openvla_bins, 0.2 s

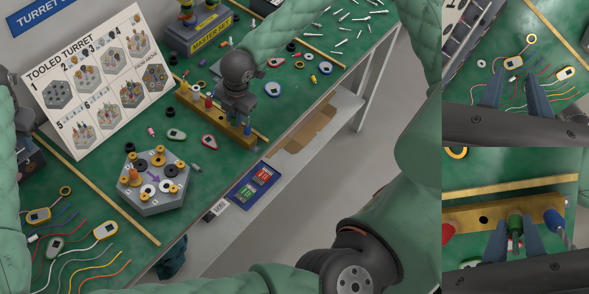R 38 -78 1447, -1 58 81, 80 49 -34, 21. L -459 -6 1180, -2 58 82, 97 19 -12, 29. Base. Camera 1198, 2 -58 -82

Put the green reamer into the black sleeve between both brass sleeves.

128 122 120 128 128 128 0 128 128 128 128 128 128 68 128 128 128
